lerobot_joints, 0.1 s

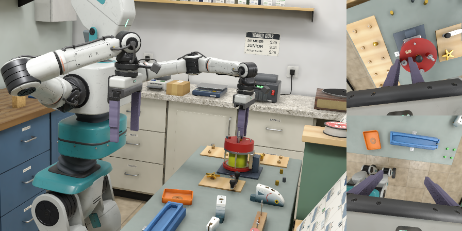R joints -23 109 54 118 121 -106 45, 320 -340 271, 0 0 -100, 0 -100 0, 128. L joints 102 43 -98 76 -81 93 -153, 549 291 141, 0 0 -100, -11 -99 0, 27. Torso joints 369. Base. Camera 877 -1584 654, -31 92 -23, 94 33 5
{"right_j1.pos": -23.0, "right_j2.pos": 109.0, "right_j3.pos": 54.3, "right_j4.pos": 118.2, "right_j5.pos": 120.5, "right_j6.pos": -106.3, "right_j7.pos": 45.1, "right_grip.pos": 100, "left_j1.pos": 102.4, "left_j2.pos": 42.7, "left_j3.pos": -98.1, "left_j4.pos": 76.0, "left_j5.pos": -81.4, "left_j6.pos": 92.7, "left_j7.pos": -153.5, "left_grip.pos": 21, "t1.pos": 369.3, "forward.pos": 0.0, "left.pos": 0.0, "turn_left.pos": 0.0}

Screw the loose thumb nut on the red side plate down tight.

{"right_j1.pos": -23.0, "right_j2.pos": 109.0, "right_j3.pos": 54.3, "right_j4.pos": 118.2, "right_j5.pos": 120.5, "right_j6.pos": -106.3, "right_j7.pos": 45.1, "right_grip.pos": 100, "left_j1.pos": 102.6, "left_j2.pos": 42.6, "left_j3.pos": -98.2, "left_j4.pos": 75.9, "left_j5.pos": -81.2, "left_j6.pos": 92.7, "left_j7.pos": -141.0, "left_grip.pos": 21, "t1.pos": 369.4, "forward.pos": 0.1, "left.pos": 0.0, "turn_left.pos": 0.0}
